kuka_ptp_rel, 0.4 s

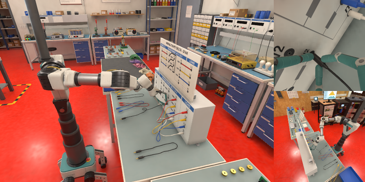R joints 95 26 -123 91 48 -51 -86, 782 -103 910, 61 -4 -79, -79 5 -61, 16, tips 0 -20 200, 10 5 196, -10 5 196. Torso joints 394. Base. Camera 270 -1081 1619, 24 85 -48, 96 -28 -1

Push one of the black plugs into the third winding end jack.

PTP_REL {A1 -3.89, A2 2.28, A3 -0.40, A4 2.98, A5 -18.51, A6 -2.73, A7 11.22}
GRIP(0.0)
SET_thumb({thumb_x 0.0, thumb_y 16.7, thumb_z -5.8})
SET_index({index_x 4.4, index_y -1.9, index_z 2.1})
SET_middle({middle_x -4.3, middle_y -1.4, middle_z 2.1})
